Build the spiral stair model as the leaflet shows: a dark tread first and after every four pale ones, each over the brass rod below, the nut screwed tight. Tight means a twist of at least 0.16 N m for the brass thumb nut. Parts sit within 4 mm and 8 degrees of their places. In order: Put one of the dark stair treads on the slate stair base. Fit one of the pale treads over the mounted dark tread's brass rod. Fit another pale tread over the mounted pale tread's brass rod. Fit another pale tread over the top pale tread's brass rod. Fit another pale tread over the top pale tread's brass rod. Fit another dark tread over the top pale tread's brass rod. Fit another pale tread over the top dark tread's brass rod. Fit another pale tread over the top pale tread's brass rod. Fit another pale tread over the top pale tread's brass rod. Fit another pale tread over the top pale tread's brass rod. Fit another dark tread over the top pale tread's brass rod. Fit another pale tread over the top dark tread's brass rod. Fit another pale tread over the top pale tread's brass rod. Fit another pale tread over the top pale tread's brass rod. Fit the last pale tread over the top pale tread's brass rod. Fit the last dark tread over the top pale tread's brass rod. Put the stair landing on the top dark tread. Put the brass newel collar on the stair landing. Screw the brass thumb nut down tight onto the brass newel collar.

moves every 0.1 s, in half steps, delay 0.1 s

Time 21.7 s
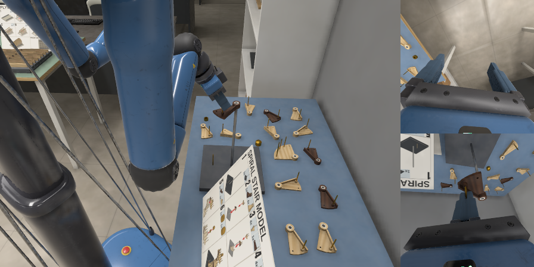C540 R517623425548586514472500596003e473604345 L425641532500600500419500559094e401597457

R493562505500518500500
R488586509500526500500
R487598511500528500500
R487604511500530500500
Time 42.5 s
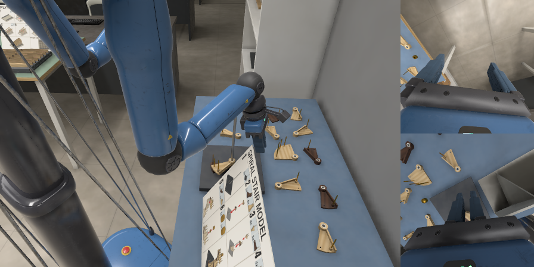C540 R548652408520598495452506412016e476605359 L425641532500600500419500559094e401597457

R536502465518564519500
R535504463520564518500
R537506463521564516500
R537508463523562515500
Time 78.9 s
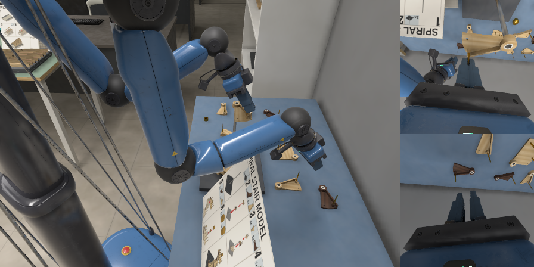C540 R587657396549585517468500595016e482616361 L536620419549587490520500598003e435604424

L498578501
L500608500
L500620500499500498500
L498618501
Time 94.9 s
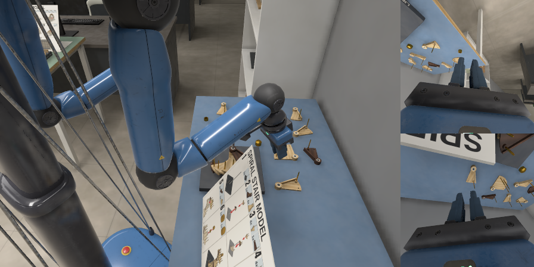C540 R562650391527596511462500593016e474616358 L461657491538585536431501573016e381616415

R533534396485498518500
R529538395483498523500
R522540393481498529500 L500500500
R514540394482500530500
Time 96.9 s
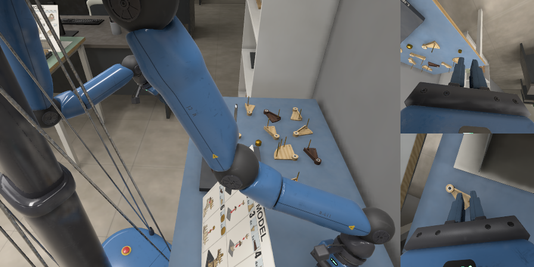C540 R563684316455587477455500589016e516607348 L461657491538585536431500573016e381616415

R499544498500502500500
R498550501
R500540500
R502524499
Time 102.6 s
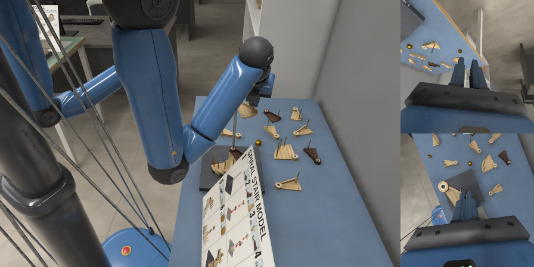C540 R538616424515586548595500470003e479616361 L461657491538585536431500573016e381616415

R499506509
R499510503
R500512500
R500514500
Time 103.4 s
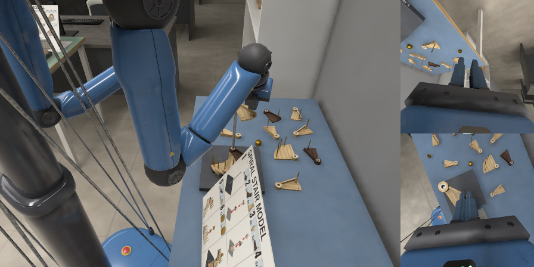C540 R538620425515586548595500470003e477616359 L461657491538585536431500573016e381616415

R503516503500492500500
R507534508500482500500
R514560514502468499500
R516584520502456499500
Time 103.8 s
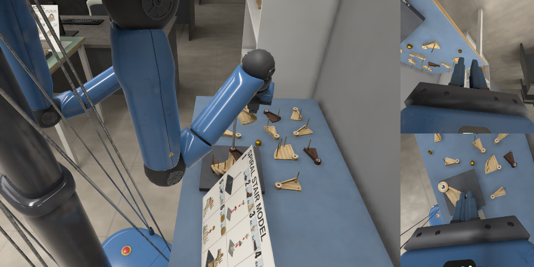C540 R540628426508586550599500484003e477616359 L461657491538585536431500573016e381616415

R517596523500452500500
R515594524500452500500
R509576518500464500500
R504556511499480498500
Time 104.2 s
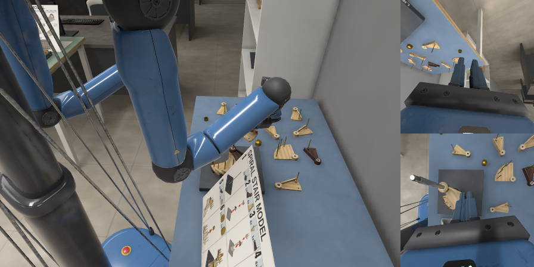C540 R543648431491586550598500518003e482616362 L461657491538585536431500573016e381616415

R501528504499492498500
hold
R499498498500500500500
hold
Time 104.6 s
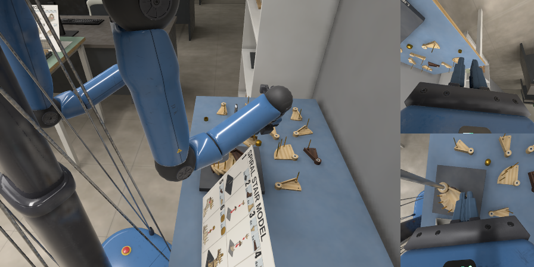C540 R543651432489586550598500521003e482616363 L461657491538585536431500573016e381616415

R500502500
R500506500500502500500
R499512498502504499500
R499516498502504499500
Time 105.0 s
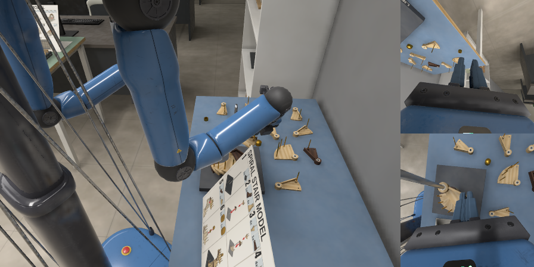C540 R543653432490586550598500520003e481616362 L461657491538585536431500573016e381616415

R499520498
R500530500
R500540500500502500500
R500542500
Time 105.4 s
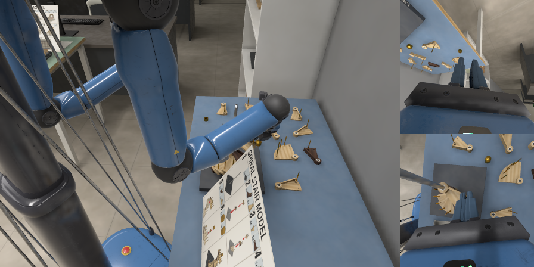C540 R543660432491586550598500519003e480616361 L461657491538585536431500573016e381616415

R499540498500502500500
R499530498
R499516498
R499506498
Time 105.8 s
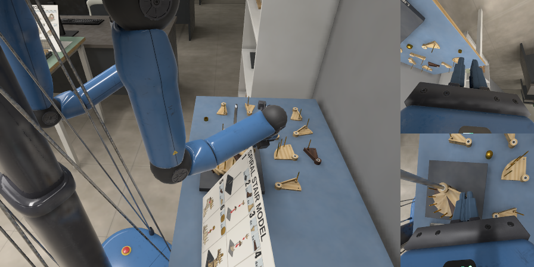C540 R543666432491586551598500518003e480616361 L461657491538585536431500573016e381616415

hold
R500500500
hold
R500500500500500500513
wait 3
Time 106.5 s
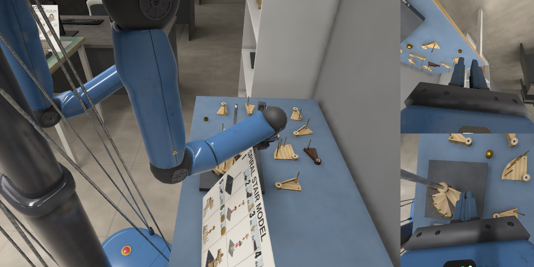C540 R543667432491586551598500518003e480616361 L461657491538585536431500573016e381616415

hold
hold
R500496500
R500480500
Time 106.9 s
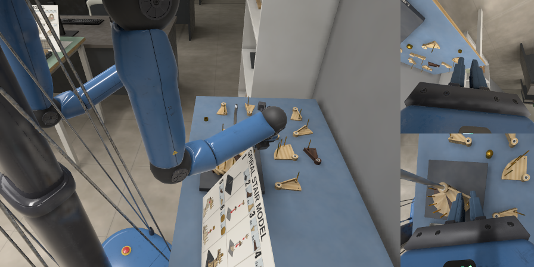C540 R543666432491586551598500518016e480616361 L461657491538585536431500573016e381616415

R500458500
R500438500
R508434499
R545466489500502500500
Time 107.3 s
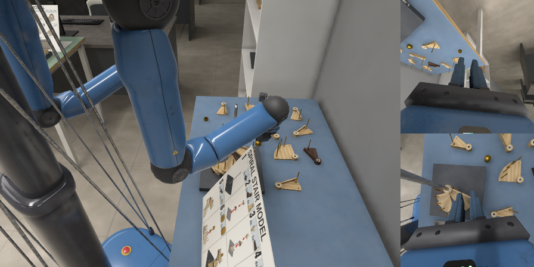C540 R544655431491586551598499518016e481616362 L461657491538585536431500573016e381616415

R585508481498504501500
R599540478498504501500
R599556478500504500500
R594562478500504500500
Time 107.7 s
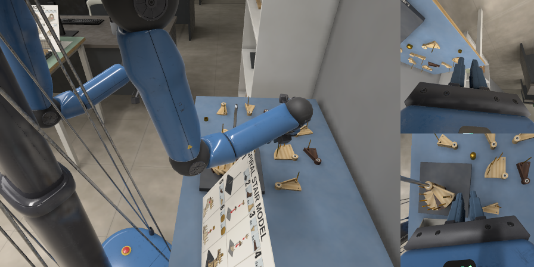C540 R564661427492586551599500515016e494614367 L461657491538585536431500573016e381616415

R590566477497506499500
R584572479
R577576482499504498500
R555566486499504498500
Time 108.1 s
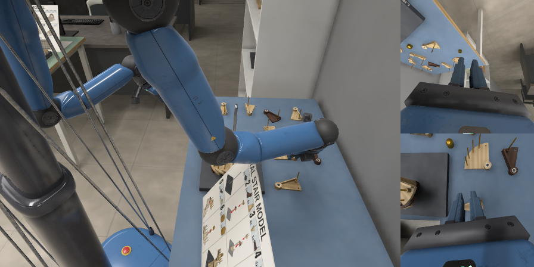C540 R583677423493586550599501512016e512609370 L461657491538585536431501573016e381616415

R531550493
R514528497
hold
hold
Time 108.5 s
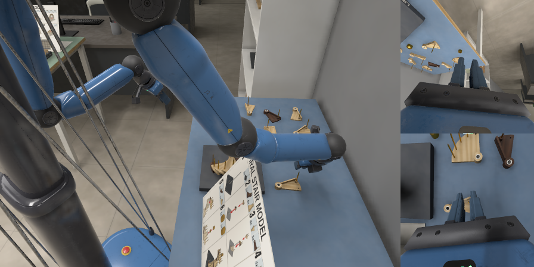C540 R587684422494586550599500511016e518605371 L461657491538585536431500573016e381616415

hold
R497514499500502500500
R499530498500504500500
R500544500
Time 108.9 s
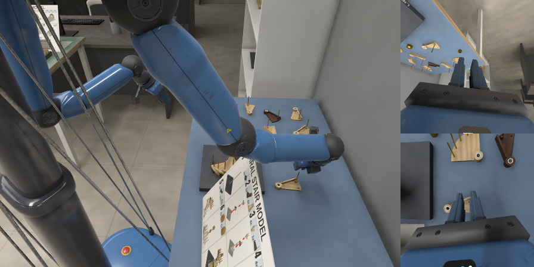C540 R586687421495586550600500509016e519605371 L461657491538585536431500573016e381616415

R500550500
R500540500
R500524500
R499510498
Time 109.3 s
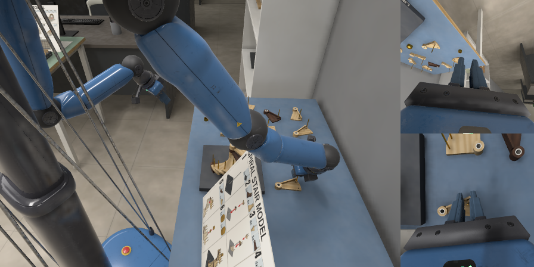C540 R586696421495586550600500509016e525601373 L461657491538585536431500573016e381616415

hold
R500500500
hold
hold
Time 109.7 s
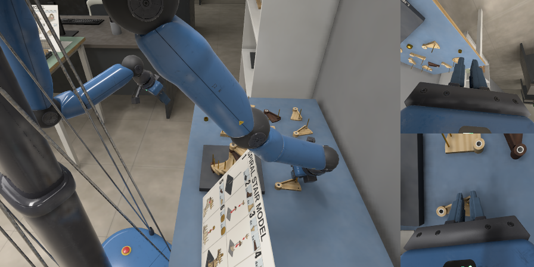C540 R586696421496586550600500509016e526601373 L461657491538585536431500573016e381616415

R500498500498500501484
hold
hold
hold
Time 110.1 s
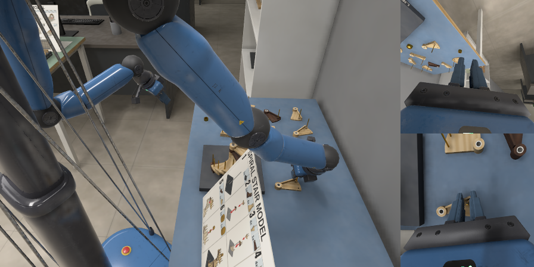C540 R586696421495587549600500509006e526601374 L461657491538585536431500573016e381616415

hold
hold
R500496500
R500476500
R500450500
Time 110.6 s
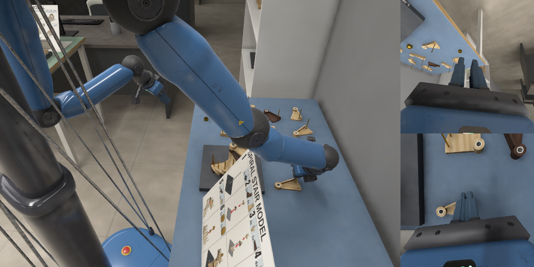C540 R587695421495587549600500509003e523602373 L461657491538585536431500573016e381616415

R496422500500502500500
R490402502
R482394503502504499500
R474388505503510501500
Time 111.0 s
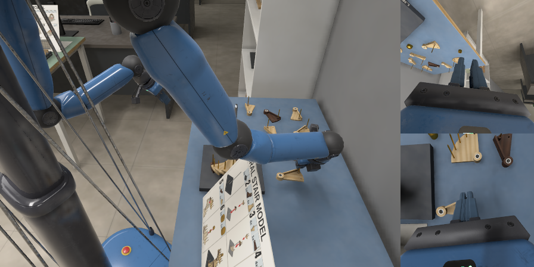C540 R585677422497587549600499507003e511609370 L461657491538585536431500573016e381616415

R465388509501514502500
R458390514501514502500
R449394517501516502500
R443396519501518502500
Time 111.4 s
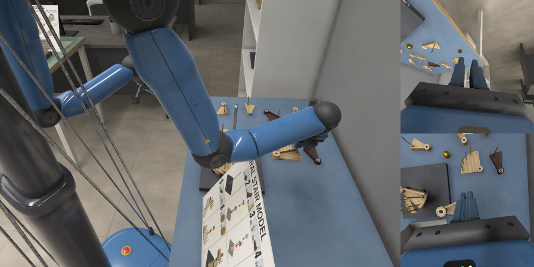C540 R577652424502587550600499497003e500613368 L461657491538585536431500573016e381616415

R440400522501518502500
R437402526501518502500
R434404529500518500500
R432408530500516500500
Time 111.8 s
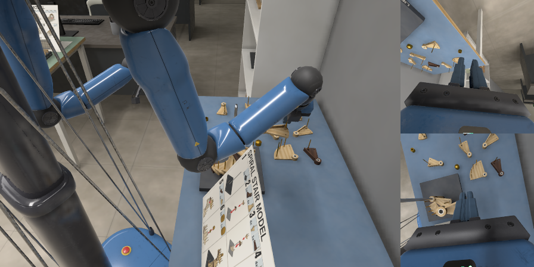C540 R562628429511587549598499480003e493614368 L461657491538585536431500573016e381616415

R442424528501512502500
R455446523501506502500
R474470516501502502500
R491490505
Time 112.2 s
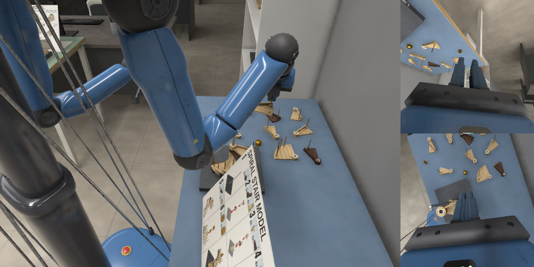C540 R552615434513587548597499474003e493614370 L461657491538585536431500573016e381616415

hold
R500500500
hold
R492500507
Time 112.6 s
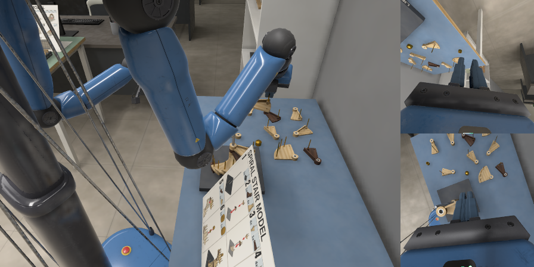C540 R552615434513587548597500474003e493614370 L461657491538585536431500573016e381616415

R482500515
R477502519498500501500
R477504519
R484508515
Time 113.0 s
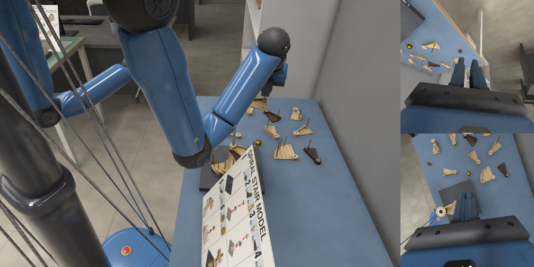C540 R548616437513587548597500474003e491614371 L461657491538585536431500573016e381616415

R492508507
R496510501
R498512501
R500514500
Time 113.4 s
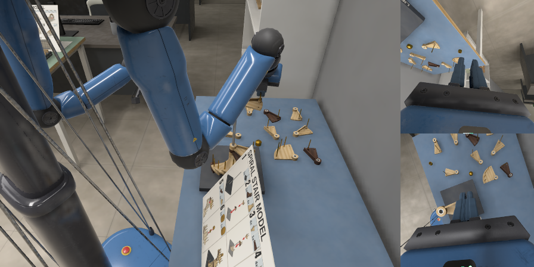C540 R546618439513587548597500474003e490615370 L461657491538585536431500573016e381616415

R500514500
R500508500
R500502500
hold
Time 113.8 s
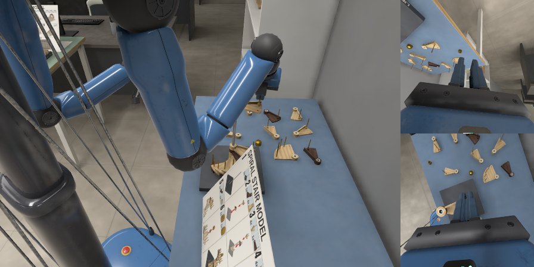C540 R546620439513587548597500474003e489615369 L461657491538585536431500573016e381616415

hold
R500520500
R500548500
R500584500
R500608500
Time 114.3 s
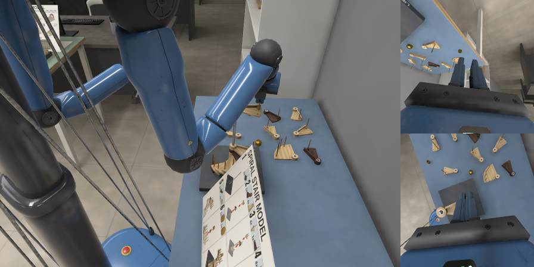C540 R546628439512587548597500475003e484616366 L461657491538585536431500573016e381616415

R499598498
R499574498
R499540498
hold
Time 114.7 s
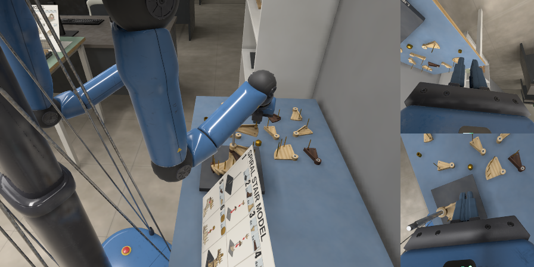C540 R546647439512587548597500475003e480616362 L461657491538585536431500573016e381616415

R500500500
hold
R500500500
R502506499500502500500
R501512497497504499500
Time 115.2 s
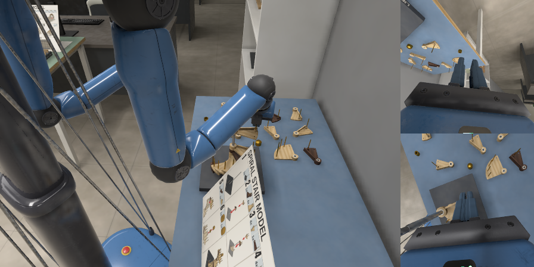C540 R546648439513587548597500474003e479616362 L461657491538585536431500573016e381616415

R501516497
R500520500500502500500
R502530499
R502540499
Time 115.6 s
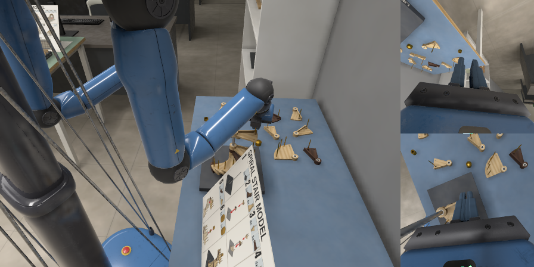C540 R547653439514587547596500472003e479616361 L461657491538585536431500573016e381616415

R502542499
R501540497499502498500
R501530497
R500518500
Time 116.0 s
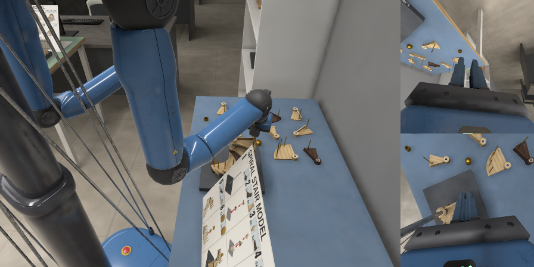C540 R547661439514587546596500471003e477616360 L461657491538585536431500573016e381616415

hold
R500502500
hold
hold
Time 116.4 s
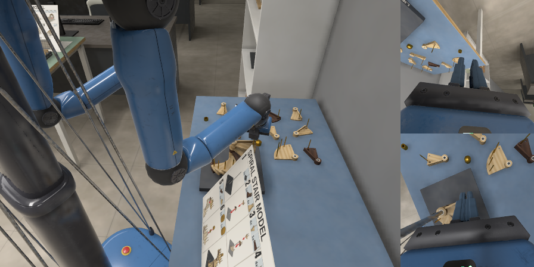C540 R547663439514587546596500471003e477616360 L461657491538585536431500573016e381616415

R502502499500500500513
hold
R500500500
hold
hold
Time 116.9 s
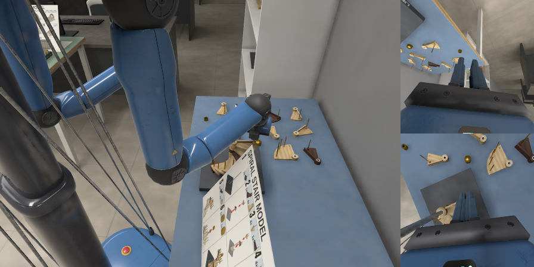C540 R547663439514587547596500471010e477616360 L461657491538585536431500573016e381616415

hold
R500488500 L493502505500496500500
R500468500 L483506513500488500500
R500448500 L465514522500480500500
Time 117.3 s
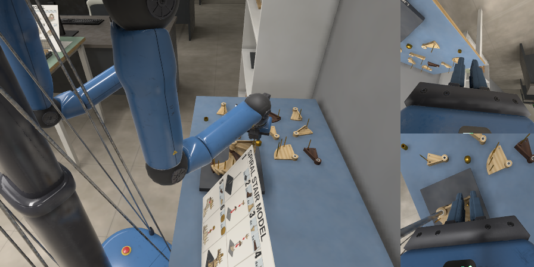C540 R547661439514587546596500471016e478616360 L460657492537585537429500571016e381616415

R501432497 L444524532501472502500
R507438485489488500500 L440528529501470502500
R518460461471468498500 L454524513498476501500
R526478443459456494500 L474514504500486500500
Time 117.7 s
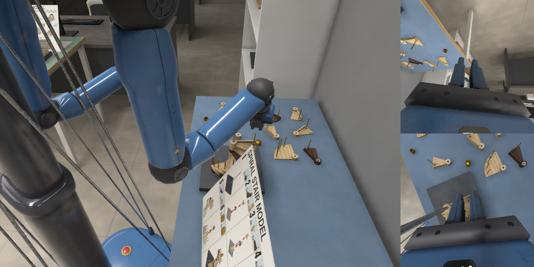C540 R548648436512590542598497478016e482616364 L449662498529585543417500555016e380615411

R531482435456452491500
R534480432456452486500 L500500500500498500500
R533478430459452481500
R533472428462452478500
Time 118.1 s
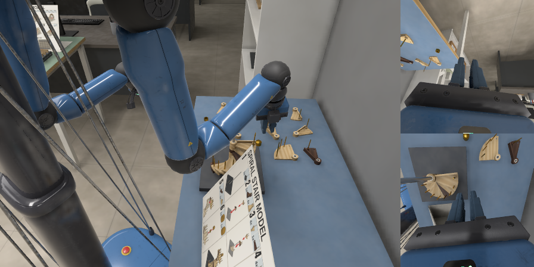C540 R555644422510598515598487516016e489615368 L447664498527585544414501551016e379615411

R535468427465452475500
R535462429468454471500
R535458429469456469500 L500500500
R536454431473456467500
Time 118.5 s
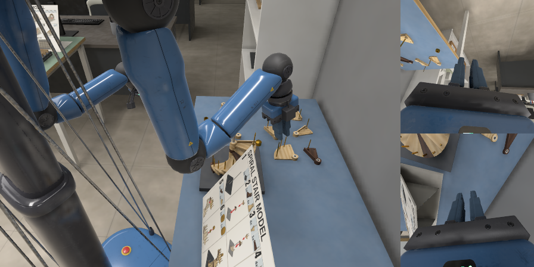C540 R562636406528596497582477553016e487616366 L447664498527585544414501552016e379615411

R536446431478456465500
R530446437485468471500
R518454451493486486500
R510470469497496497500
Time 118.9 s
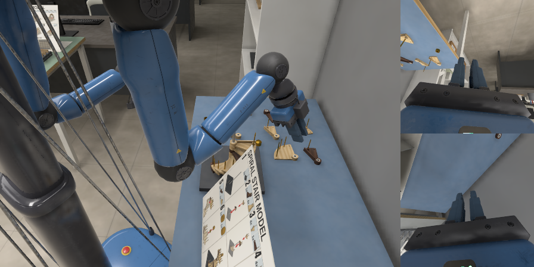C540 R569624392549587495558471576016e481616362 L447664498527585544414501552016e379615411

R506488487
hold
R501500502
hold
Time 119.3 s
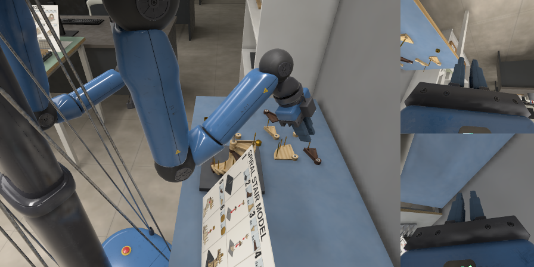C540 R570622389550587495558471577016e482616362 L447664498527585544414500552016e379615411

B500501499
B501503494
B501506488
B502510482
